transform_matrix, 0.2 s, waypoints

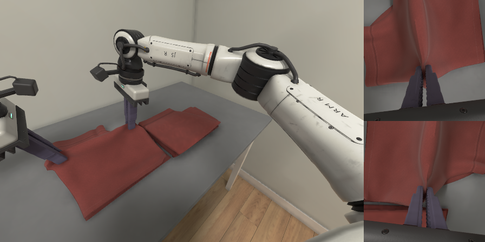R 562 19 888, 8 23 -97, 91 38 16, 7. L 480 211 887, 20 -13 -97, -91 -38 -14, 7. Base. Head -20 37. Camera 151 -30 1183, 75 -27 -60, -34 -94 0
right matrix: -0.409 0.909 0.076 0.562 0.895 0.383 0.227 0.019 0.177 0.161 -0.971 0.888; gripper: 0.007
left matrix: 0.353 -0.914 0.201 0.480 -0.914 -0.382 -0.135 0.211 0.200 -0.136 -0.970 0.887; gripper: 0.007
base: 0.000 0.000 0.000
head: -0.350 0.650

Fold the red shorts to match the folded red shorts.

right matrix: -0.416 0.901 0.120 0.563 0.892 0.379 0.246 0.018 0.176 0.209 -0.962 0.906; gripper: 0.006
left matrix: 0.343 -0.905 0.250 0.482 -0.919 -0.378 -0.111 0.210 0.195 -0.192 -0.962 0.906; gripper: 0.005
head: -0.348 0.649
